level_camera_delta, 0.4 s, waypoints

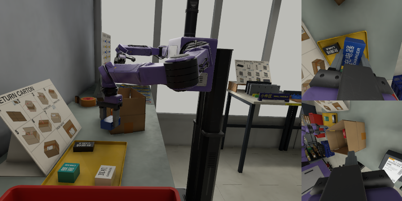R -197 168 1328, 6 71 -70, -32 68 66, 0. L -158 310 784, 0 100 0, 93 0 -36, 49. Base. Camera 438, 1 25 97, 100 -5 0

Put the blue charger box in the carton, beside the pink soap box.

R499500500 L518408585500547500491 B500500500
